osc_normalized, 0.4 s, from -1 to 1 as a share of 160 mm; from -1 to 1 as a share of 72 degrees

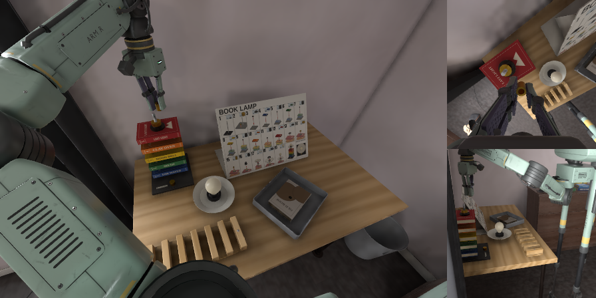R 752 2 353, -1 -1 -100, -59 -81 1, 15. Base. Head -20 44. Camera 233 -27 622, 68 -24 -70, -33 -94 0

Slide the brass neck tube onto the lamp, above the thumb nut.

[0.176, 0.126, -0.107, -0.002, 0.002, 0.063, 0.81, 0.000, 0.000, 0.000, 0.000, 0.000]
